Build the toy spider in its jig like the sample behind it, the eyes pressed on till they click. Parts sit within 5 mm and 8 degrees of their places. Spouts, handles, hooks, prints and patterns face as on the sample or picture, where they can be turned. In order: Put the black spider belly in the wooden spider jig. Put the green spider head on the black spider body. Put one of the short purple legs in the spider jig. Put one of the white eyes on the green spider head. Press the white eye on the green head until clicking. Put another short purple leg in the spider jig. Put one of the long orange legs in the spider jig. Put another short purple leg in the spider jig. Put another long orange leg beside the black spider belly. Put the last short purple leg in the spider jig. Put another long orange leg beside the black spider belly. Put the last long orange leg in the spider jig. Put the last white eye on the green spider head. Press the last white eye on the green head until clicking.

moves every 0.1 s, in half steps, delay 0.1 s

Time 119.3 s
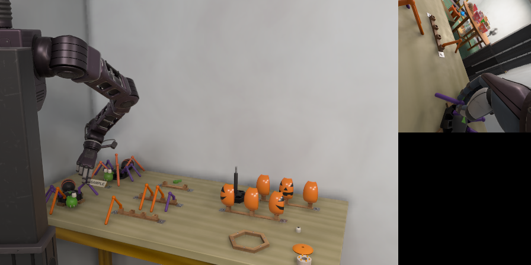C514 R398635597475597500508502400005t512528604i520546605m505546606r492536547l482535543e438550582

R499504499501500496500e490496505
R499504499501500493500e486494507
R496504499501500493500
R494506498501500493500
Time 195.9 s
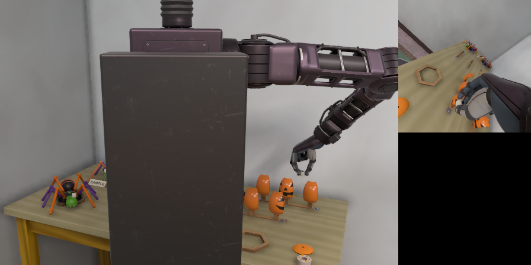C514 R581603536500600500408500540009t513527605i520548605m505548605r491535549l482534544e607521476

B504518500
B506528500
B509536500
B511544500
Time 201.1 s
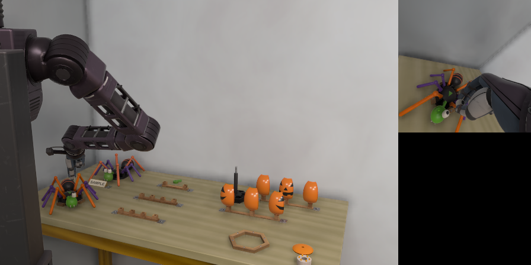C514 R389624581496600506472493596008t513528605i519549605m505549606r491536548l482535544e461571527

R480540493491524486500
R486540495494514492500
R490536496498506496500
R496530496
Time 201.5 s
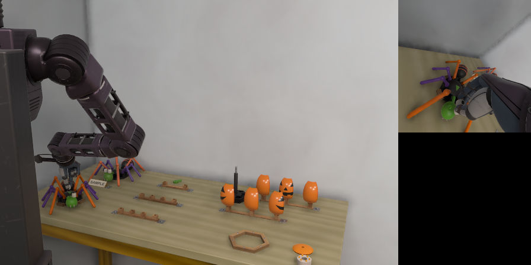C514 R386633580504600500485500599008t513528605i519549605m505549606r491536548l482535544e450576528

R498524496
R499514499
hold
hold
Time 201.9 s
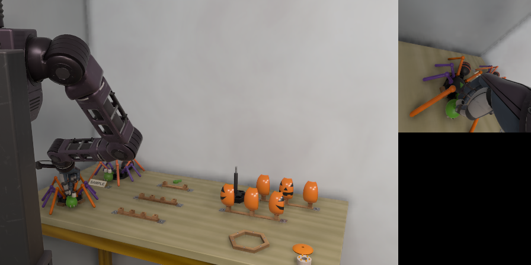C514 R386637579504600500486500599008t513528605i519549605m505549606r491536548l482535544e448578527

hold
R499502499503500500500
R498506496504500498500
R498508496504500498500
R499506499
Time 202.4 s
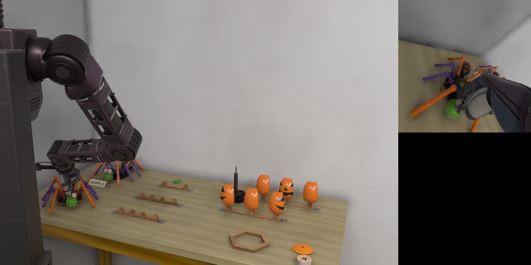C514 R386638579505600502486498599008t513528605i519549605m505549606r491536548l482535544e448579526

R497506500
R497506500
R499506499
R499506499
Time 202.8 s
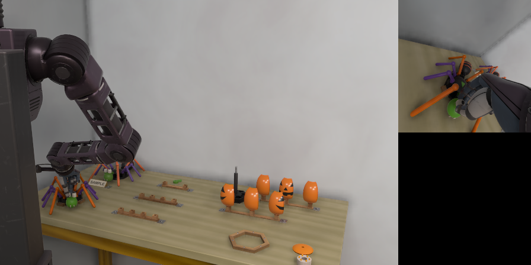C514 R386639579505600503486498599008t512528605i519549605m505549606r491536548l482535544e447579526

hold
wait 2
Rt500505498i500498499m500498499
Rt500501500i500499500m500499500
Rt500498500i500502500m500502500
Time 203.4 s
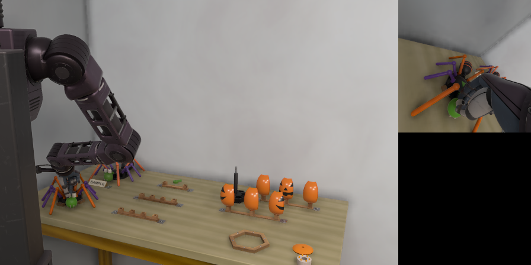C514 R386640579505600503486498599009t512527605i520549605m505549605r491536548l482535544e447579526

Rt500496500i500504500m500505500
Rt500491500i500510500m500511500r500500501l500500501
Ri500511500m500512500r500498503l500499503
Rt500496500i500506500m500507500r500498503
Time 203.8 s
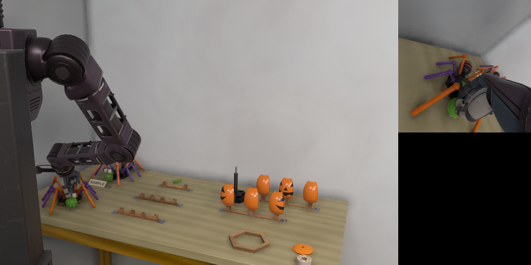C514 R386640579505600503486498599018t512523605i520553605m505554605r491536548l482535544e447579526

Rm500501500r500500502l501498504
Ri500499500r500500502l501499503
hold
R499494499r500500502
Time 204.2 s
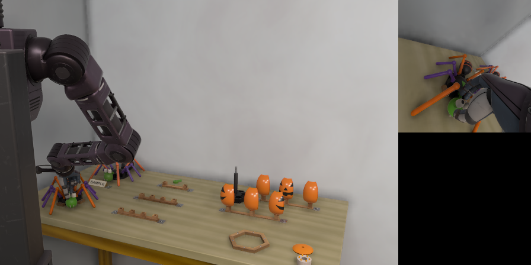C514 R386640579505600503486498599028t512519605i520559605m505560605r491534552l482533549e447579526

R497482497503502500500r500500502l500500501
R498470493509506502500e510498498
R499462483516512506500r500500502e516504485
R503472473523518510500e515514468
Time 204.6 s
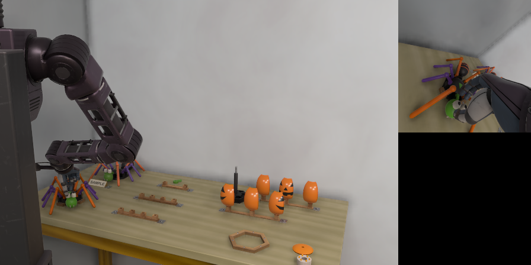C514 R386635578504600507488494599028t512519605i520559605m505559605r491534554l482533550e448579525

R505492467526520513500
R504510469525520514500
R501520477522518514500
R499522489516516512500
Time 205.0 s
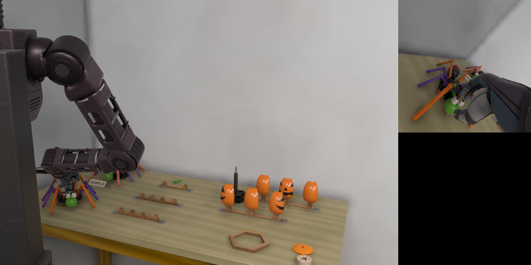C514 R387634573497597524504476597028t512519605i520559605m505559605r491534555l482533550e450583517

R500520494512512508500
R498514496507508507500
R499506499
hold
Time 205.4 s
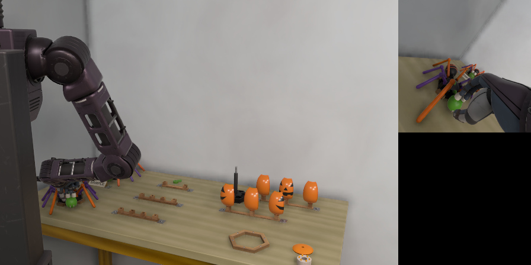C514 R387638572493595532513469594028t512519605i520559605m505559605r491534555l482533550e448586512

hold
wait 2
R499502501
hold
R500500500
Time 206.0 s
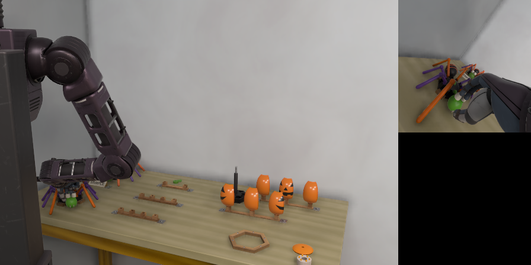C514 R387638572493595532513470594028t512519605i520559605m505559605r491534555l482533550e448586512

hold
hold
R497502500
R496504502
R497508500
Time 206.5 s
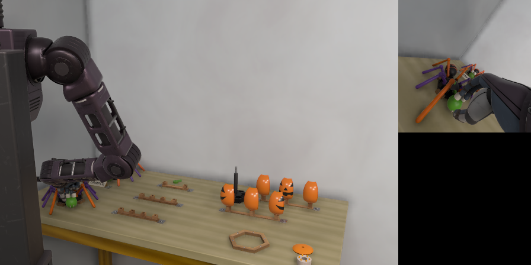C514 R387638572493595531513470594028t512519605i520559605m505559605r491534555l482533550e448586512

R497512500
R499518499
R499524499
R499524501
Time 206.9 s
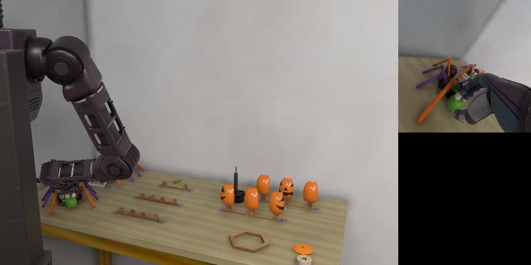C514 R387639572493594533513468594028t512519605i520560605m505559605r491534555l482533550e448586511

hold
Ri500496500
hold
R500520503i500495501
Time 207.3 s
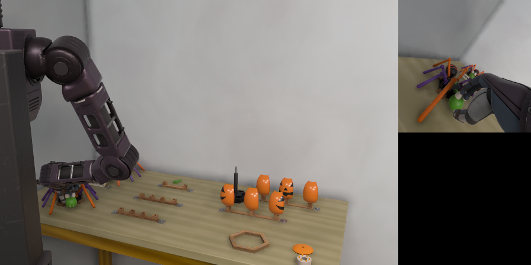C514 R387639572492594534513467594029t512519605i520562605m505559605r491534555l482533550e447586511

R501512501i499495501
R501504501i499494501
R500496503i499494500
R500492503
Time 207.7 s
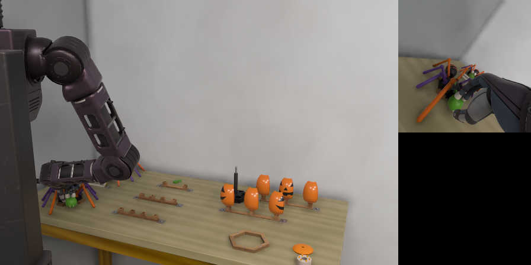C514 R387638572493594533513468594028t512519605i520560606m505559605r491534555l482533550e448586511

R499494501i499497499
R497496500i500500499
Ri500503500
hold
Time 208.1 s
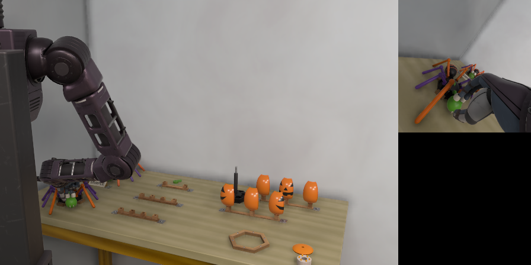C514 R387638572493595532513469594026t512519605i519556605m505559605r491534555l482533550e448586511

hold
R494502498
R493504496
hold
R496502499
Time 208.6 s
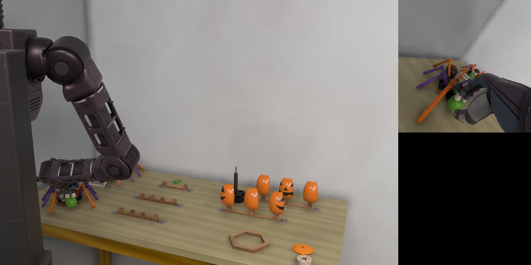C514 R386638572493595532513470594027t512519605i519558606m505559605r491534555l482533550e448586511

hold
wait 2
R500502500
R500508500
R499514499e497498503
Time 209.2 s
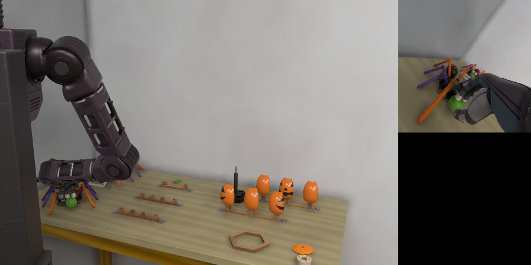C514 R386638572493595532513469594027t512519605i519558606m505559605r491534555l482533550e447586511

R499522499
R500526500
R501526501
Ri501499500
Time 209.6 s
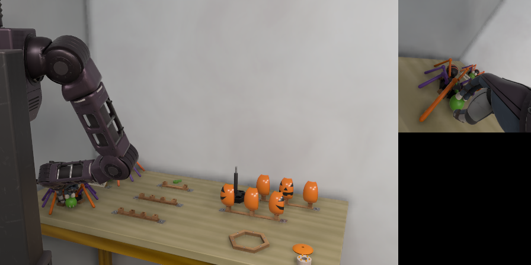C514 R386639571492594534513467594028t512519605i520560605m505559605r491534555l482533550e447586511

R500524503
hold
hold
Ri499498501
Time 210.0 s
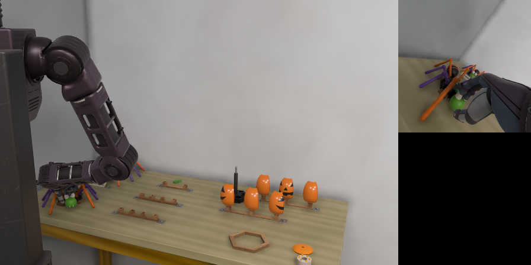C514 R386639571492594534513467594028t512519605i521560605m505559605r491534555l482533550e447586511

R503520503t500499500i499499501m500501500
R504516504
R506510505i499499501
R506506505m500501500
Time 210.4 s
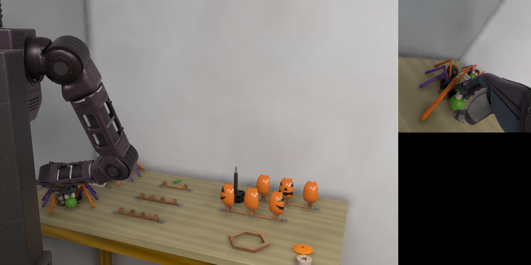C514 R386639571492594534513467594029t512518605i521561605m505560605r491534555l482533550e447586511

R506502505i499499501
R503496503
R501488501i499500500
R500478500
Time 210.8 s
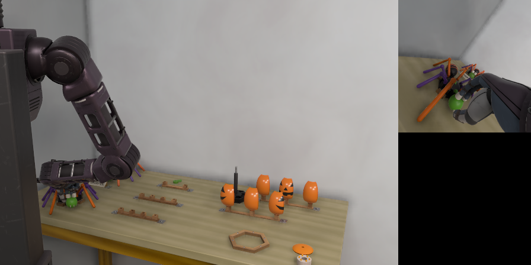C514 R387638572493594532513469594029t512518605i520560606m505561605r491534555l482533550e448586511

R501470493
R506464478e514506469
R513460461i501501500e516512442
R519452448e519514421
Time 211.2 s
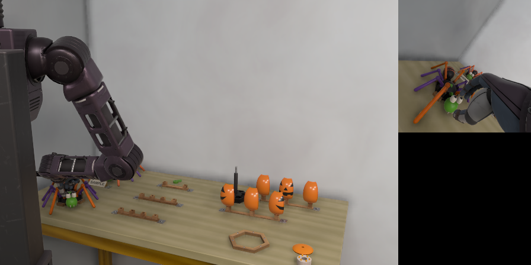C514 R388632569493595531513470594029t512518605i519560606m505561605r491534555l482533550e450586509

R523444440e517510414
R522446445e512508414
R518454455e504504426
R508474475e500502455
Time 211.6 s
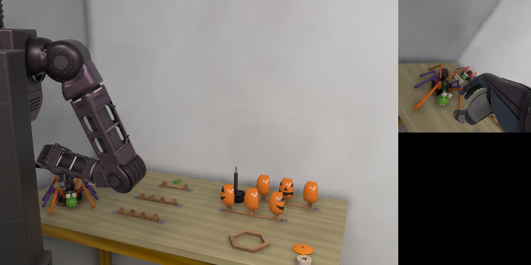C514 R393621558493595531513470594030t512518605i520561606m505561605r491534555l482533550e454588493

R502490491
R497500500
hold
hold
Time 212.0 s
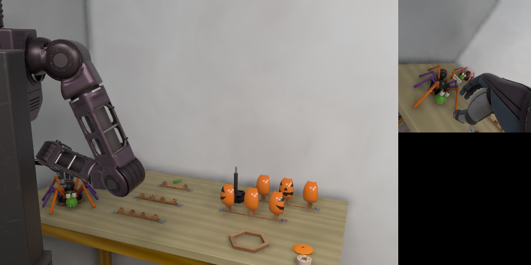C514 R394618556493595532513469594030t512518605i520561606m505561605r491534555l482533550e454588487

hold
hold
hold
hold
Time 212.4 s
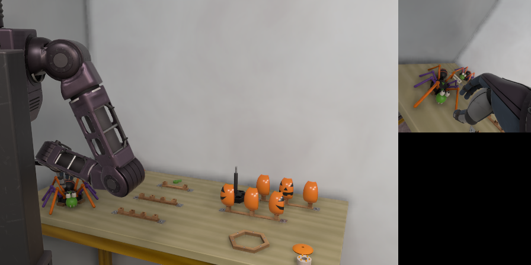C514 R394619556493595532513469594030t512518605i520561606m505561605r491534555l482533550e454588487

hold
hold
hold
hold
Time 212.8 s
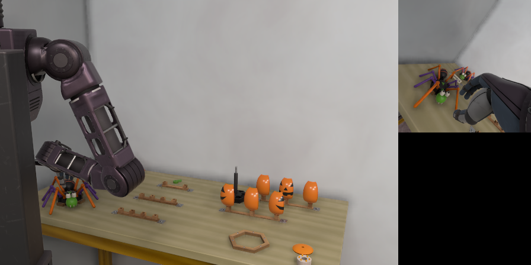C514 R394619556493595532513469594030t512518605i520561606m505561605r491534555l482533550e454588487

done
